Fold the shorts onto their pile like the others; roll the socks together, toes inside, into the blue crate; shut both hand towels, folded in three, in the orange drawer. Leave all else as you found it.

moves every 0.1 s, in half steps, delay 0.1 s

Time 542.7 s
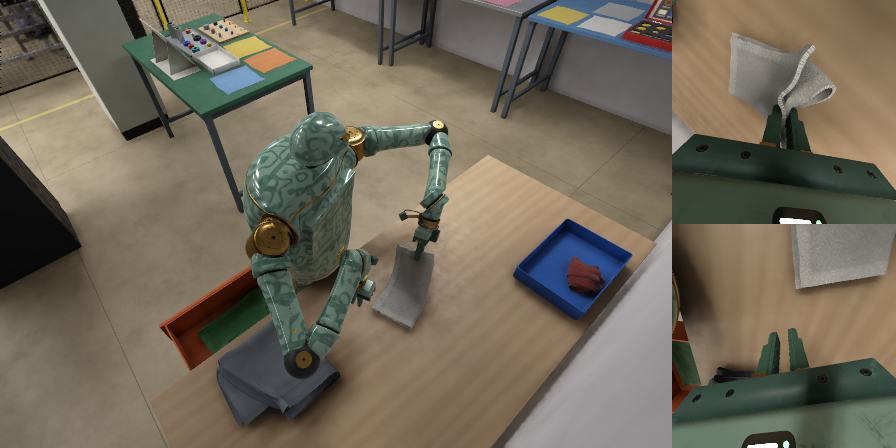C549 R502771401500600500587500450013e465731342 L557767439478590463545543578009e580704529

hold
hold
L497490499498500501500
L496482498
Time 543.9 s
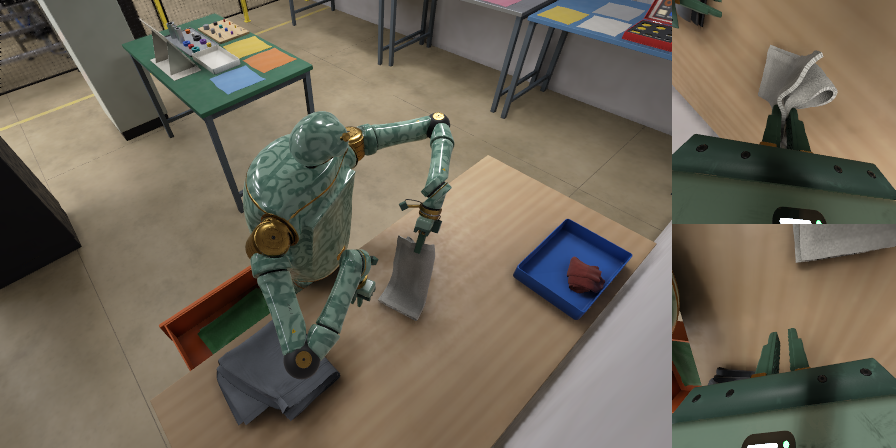C549 R502771401500600500587500450013e465731342 L555751436477589460542546578009e580695529

L501446495497496502500
L502448496499494503500
L502448496499492503500
L504446495499492503500e495466499
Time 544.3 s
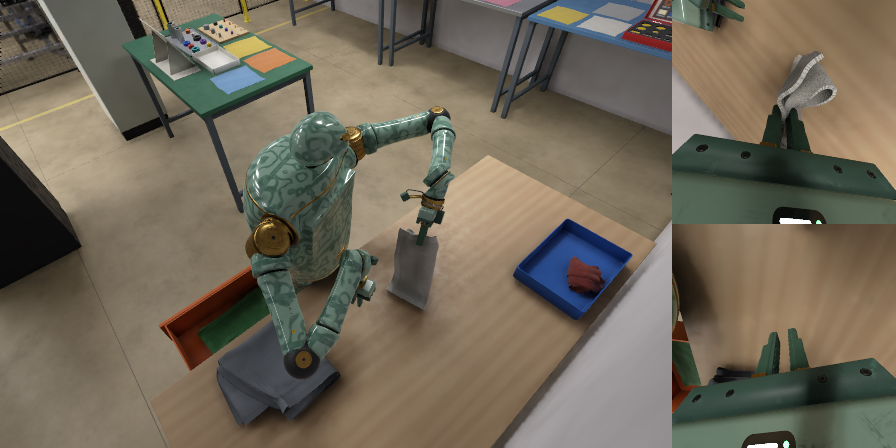C549 R502771401500600500587500450013e465731342 L555739434476588458538548579009e580689529

L504446495501492502500
L502448496500492500500
L505448497500490500500
L505448497499490503500
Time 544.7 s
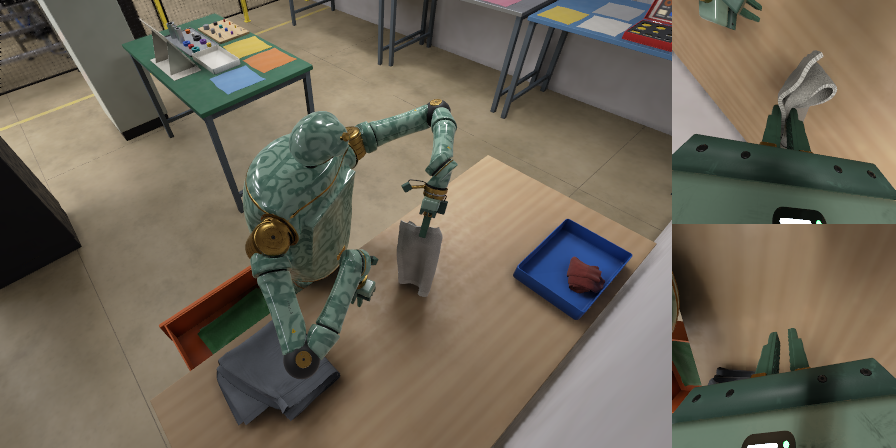C549 R502771401500600500587500450013e465731342 L556728434478588457533548581009e579682529

L505452497499492503500
L502458496501494502500
L502468496
L502478499500496500500
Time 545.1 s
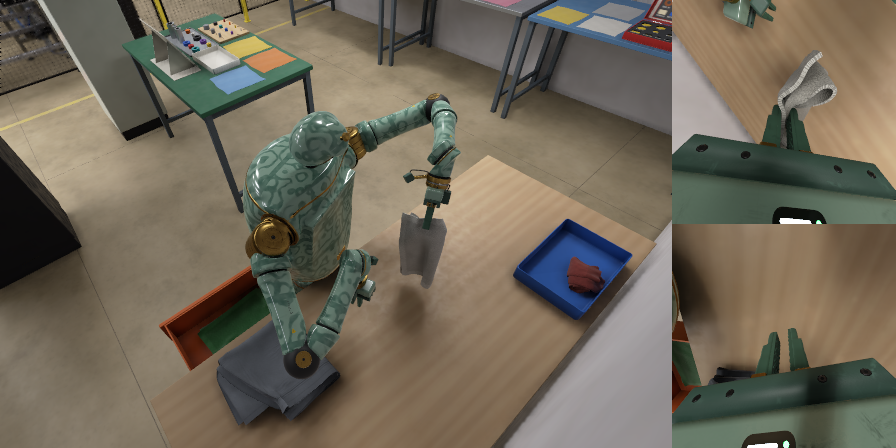C549 R502771401500600500587500450013e465731342 L557718433480588456528548583009e578677528

hold
L500496500
L500498500
hold
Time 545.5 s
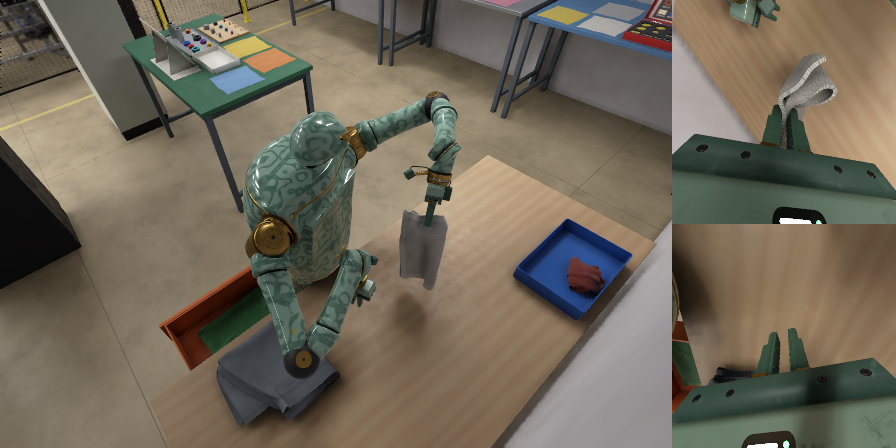C549 R502771401500600500587500450013e465731342 L557715433480588456527548583009e577676528

hold
hold
hold
L498500501501498502500
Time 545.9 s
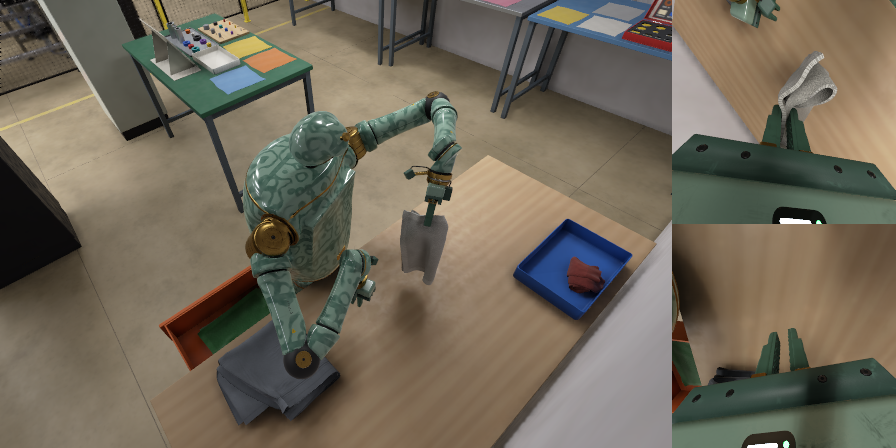C549 R502771401500600500587500450013e465731342 L558715433480588456527548583009e577676528

hold
hold
hold
hold
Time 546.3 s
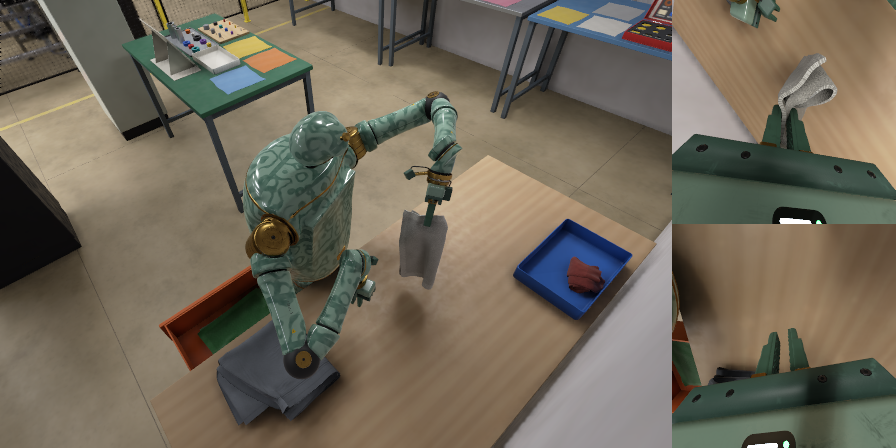C549 R502771401500600500587500450013e465731342 L557715433480588456527548584009e577676528

hold
B500500499
B498501492
B494502480
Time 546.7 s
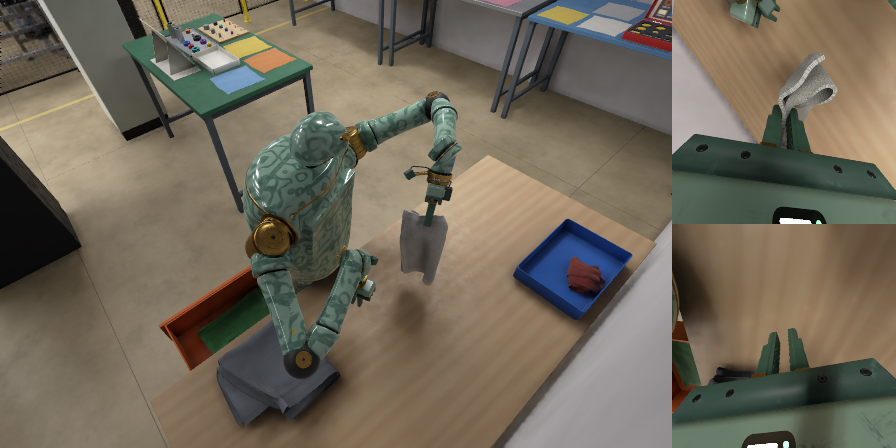C549 R502771401500600500587500450013e465731342 L557715433480588456527548584009e577676528

B490504466
L496496500 B486506455
B484507444
B482508436
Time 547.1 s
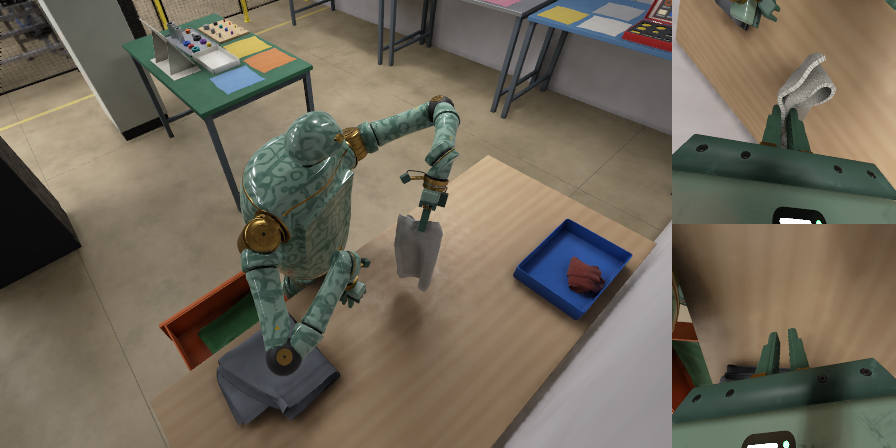C549 R493771401500600500582500442013e450731345 L551715427476588459534548581009e579676520

B480508430
L498500501499502498500 B478509426
B478510423
B478510424
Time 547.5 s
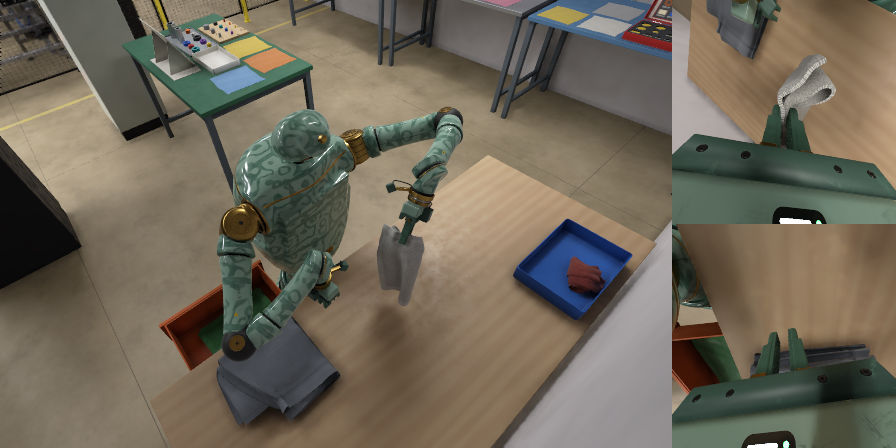C549 R472771403500600500568500427013e419731357 L535715416468588464550548572009e582676502

B479509426
L500498500 B480509432
B482508438
B485506447
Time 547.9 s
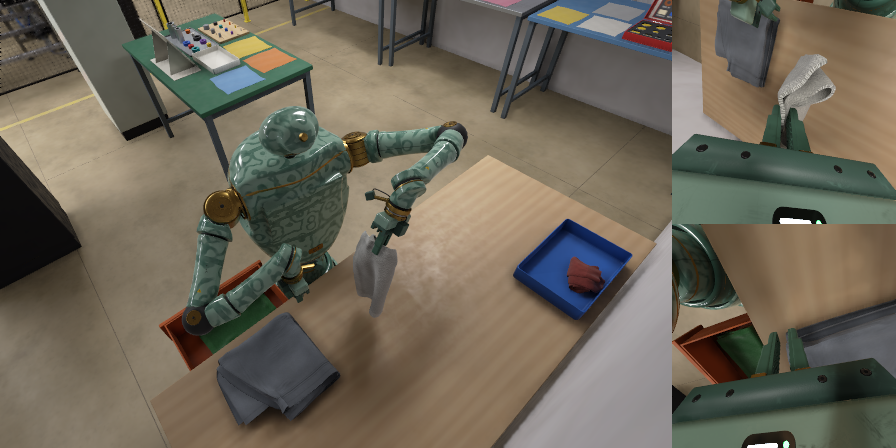C549 R452771409500600500550500414013e390731376 L515715409461588472565548559009e580676482

B488505458
B491504470
B495502482
B498500492
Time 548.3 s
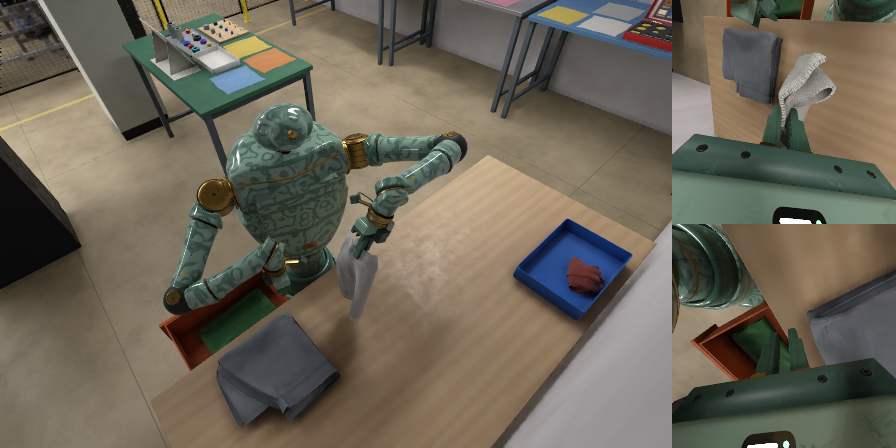C549 R440771416500600500539500408013e374731391 L503715407458588477572548550009e577676471

B498497491
B495494480
B491491466
B487487453
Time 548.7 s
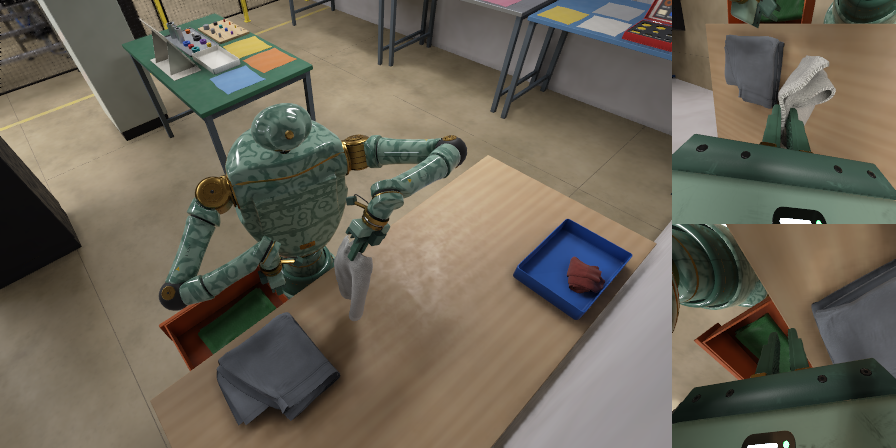C549 R436771417500600500535500406013e369731395 L499715405456588479574548547009e574676466

B485485443
R498500501 B483483436
B481482430
B480481425
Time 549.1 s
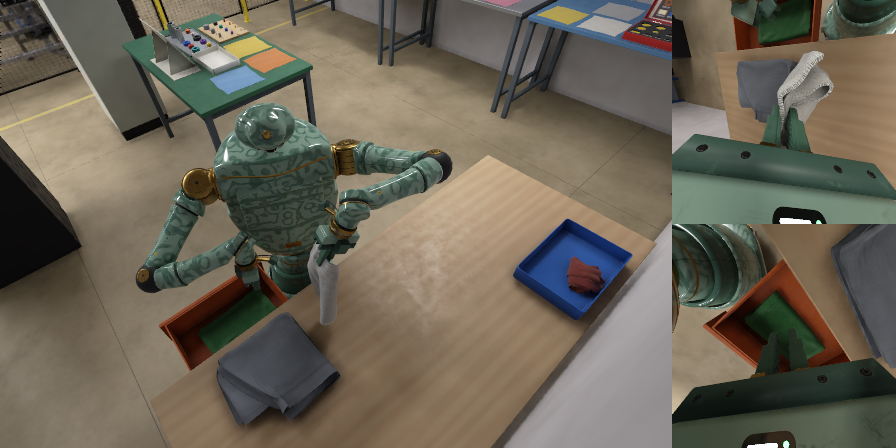C549 R414771424500600500519500402013e345731413 L474715402454588486581548535009e560676450

B479480423
B479480424
B480481427
B482483432
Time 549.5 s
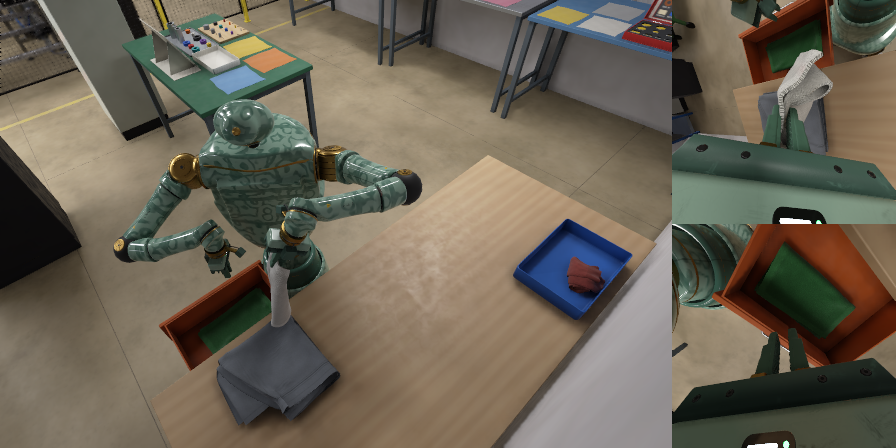C549 R387771439500600500496500400013e317731444 L441715404452588497586548516009e535676431

B484484439
B487486448
B490489459
B492492471
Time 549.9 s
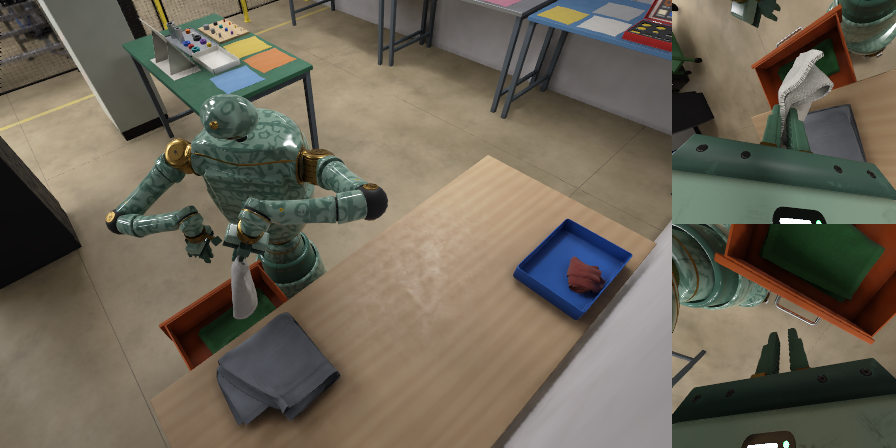C549 R368771455500600500478500402013e301731473 L414715411452588506588548499009e512676420

B495496484
hold
hold
hold
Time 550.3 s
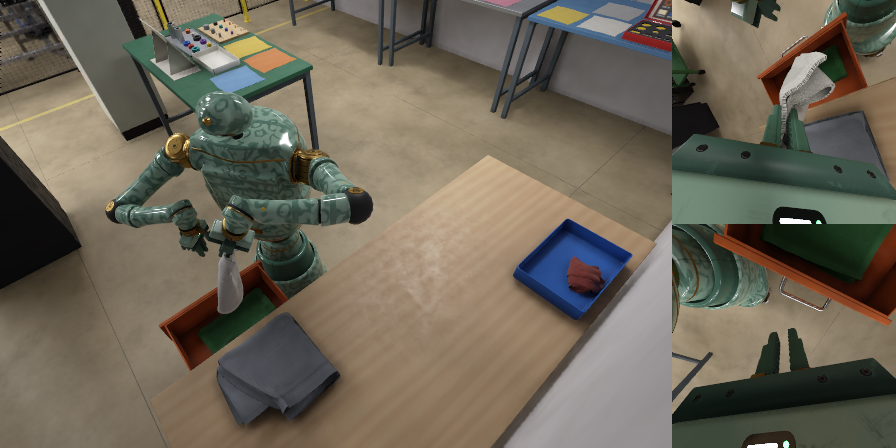C549 R363771461500600500472500404013e297731483 L407715415453588509588548494009e504675418

hold
hold
hold
hold
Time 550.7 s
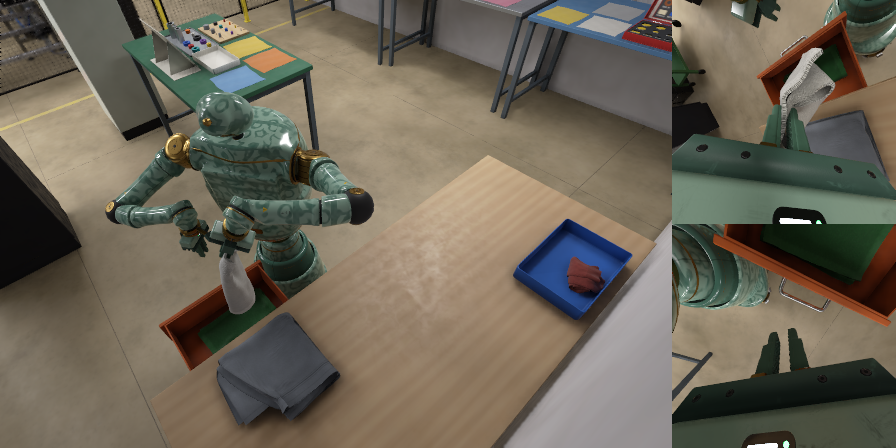C549 R363771461500600500472500404013e297731482 L407715414453588509588548494009e505676418

hold
hold
hold
hold
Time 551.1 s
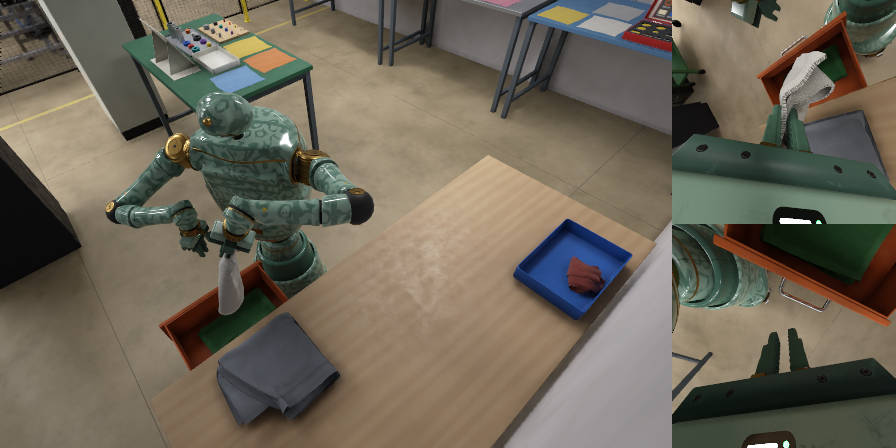C549 R364771461500600500472500404013e297731482 L407715414453588509588548494009e505676418

hold
hold
hold
hold
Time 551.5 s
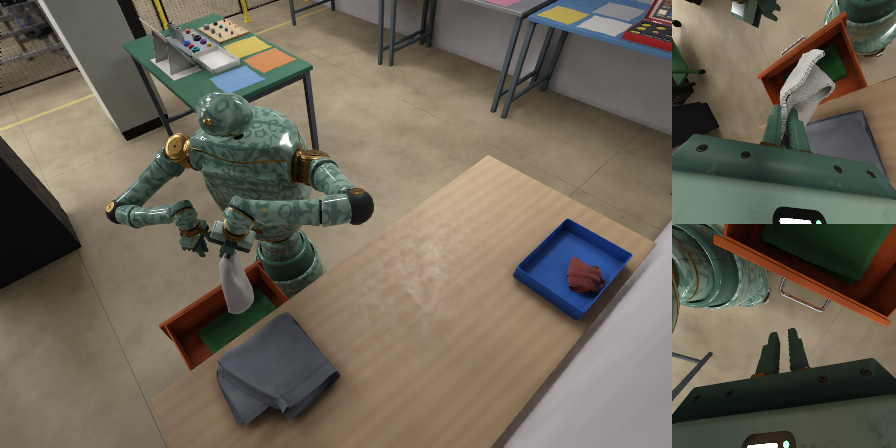C549 R364771461500600500472500404013e297731482 L407715414453588509588548494009e505676418

hold
hold
hold
hold
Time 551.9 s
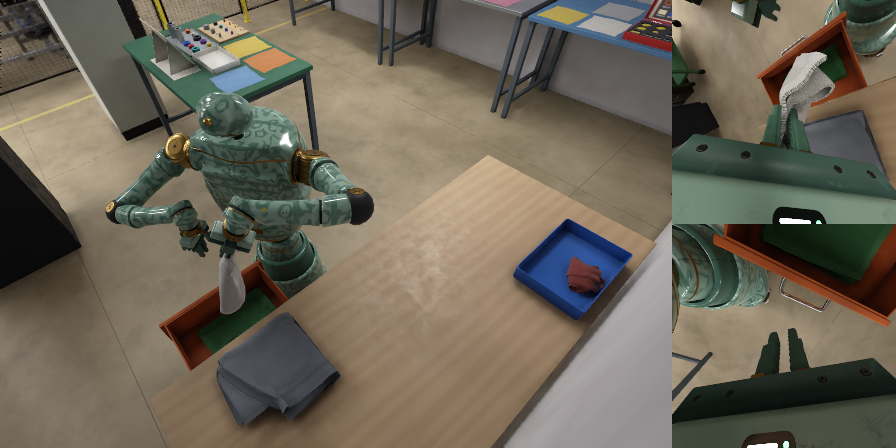C549 R364771461500600500472500404013e297731482 L407715414453588509588548494009e505676418

hold
hold
hold
hold
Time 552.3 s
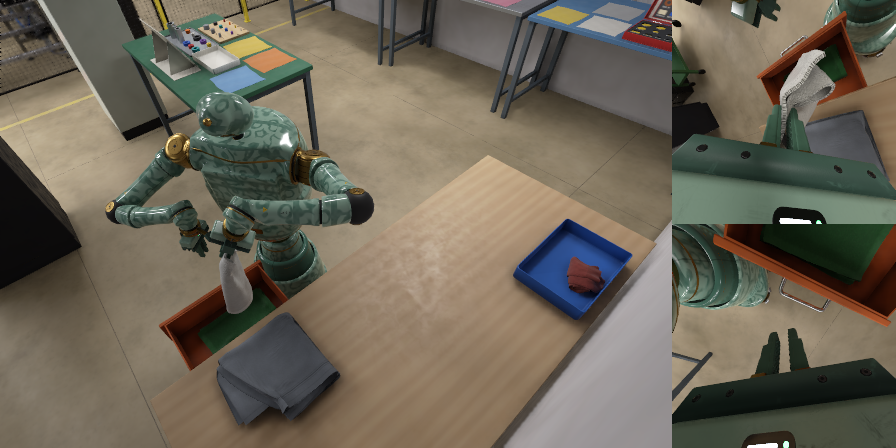C549 R364771461500600500472500404013e297731482 L407715414453588509588548494009e505676418

hold
hold
hold
hold
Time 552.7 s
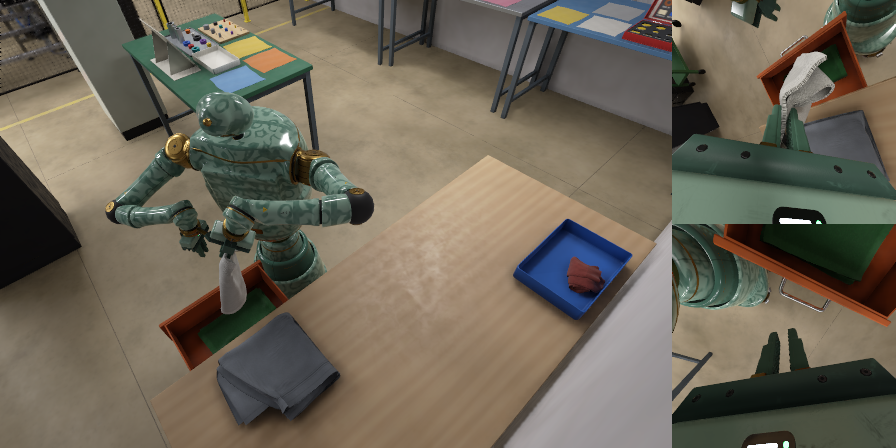C549 R364771461500600500472500404013e297731482 L407715414453588509588548494009e505676418

hold
hold
hold
hold
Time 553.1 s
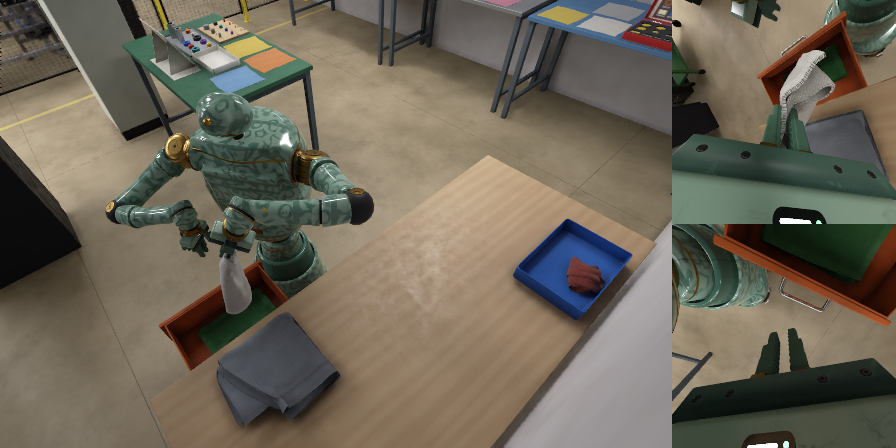C549 R364771461500600500472500404013e297731482 L407715414453588509588548494009e505676418

hold
hold
hold
hold
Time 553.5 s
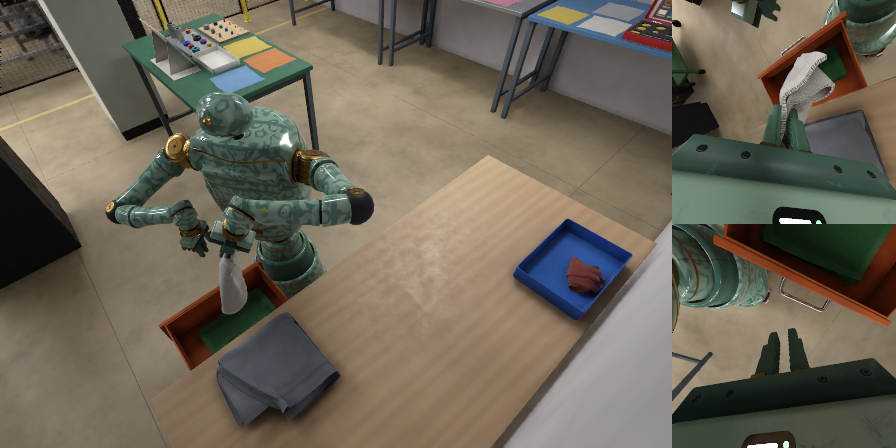C549 R364771461500600500472500404013e297731482 L407715414453588509588548494009e505676418

hold
hold
hold
hold
